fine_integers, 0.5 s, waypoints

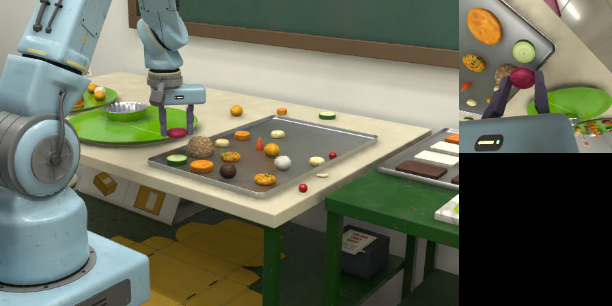R 460 128 69, 0 -1 -100, -75 66 0, 40. Camera -417 -755 435, 73 60 -32, 63 -77 0
46014,12842,6911,12859,-28624,62,4035

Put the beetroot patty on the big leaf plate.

47898,28883,6212,11219,-29326,-39,4000
